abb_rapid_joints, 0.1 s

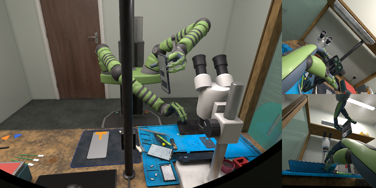R joints -14 105 36 51 -19 -85 -30, 815 240 34, 96 25 -16, 23 -27 93, 10, tips 15 27 147, 23 51 143, 6 54 144. L joints 36 44 53 103 1 -26 23, 809 116 290, 52 -82 -23, -85 -52 -7, 79, tips 14 4 146, 23 -89 144, 6 -89 145. Torso joints 358. Camera 1431 -2 440, -92 6 -39, 6 100 1
T_ROB_R: MoveAbsJ [-14.3,104.7,35.8,50.9,-19.0,-85.3,-29.7], vmax, fine, tool0;
T_ROB_R: g_MoveTo 10.2;
T_ROB_R: Set_thumb [14.9,27.4,146.6];
T_ROB_R: Set_index [23.0,51.3,143.4];
T_ROB_R: Set_middle [6.2,53.8,143.8];
T_ROB_L: MoveAbsJ [35.7,44.2,52.6,102.6,1.4,-26.1,23.0], vmax, fine, tool0;
T_ROB_L: g_MoveTo 78.6;
T_ROB_L: Set_thumb [14.3,4.4,146.0];
T_ROB_L: Set_index [23.1,-89.0,144.5];
T_ROB_L: Set_middle [5.5,-89.4,145.3];
Set_torso [358.2];

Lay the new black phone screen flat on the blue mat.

T_ROB_R: g_MoveTo 21.9;
T_ROB_R: Set_thumb [14.9,21.7,146.5];
T_ROB_R: Set_index [22.8,58.8,143.6];
T_ROB_R: Set_middle [6.2,59.0,143.7];
T_ROB_L: g_MoveTo 63.7;
T_ROB_L: Set_thumb [15.1,-11.3,148.8];
T_ROB_L: Set_index [21.9,-72.0,142.1];
T_ROB_L: Set_middle [5.3,-81.7,144.3];
